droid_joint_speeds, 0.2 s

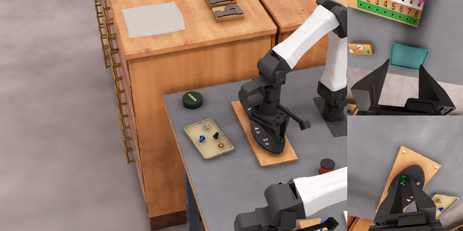R joints 19 -1 122 59 91 69, 276 -186 830, 0 -2 -100, 77 64 -1, 25. L joints -1 24 78 77 88 2, 396 295 889, 1 -4 -100, -4 100 -4, 75. Camera 725 1032 2048, -8 -75 -66, -99 16 -6

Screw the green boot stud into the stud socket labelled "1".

[0.23, 0.26, -0.25, -0.04, 0.00, -1.96, 0.66, 0.00, 0.00, 0.00, 0.00, 0.00, 0.00, 0.00]
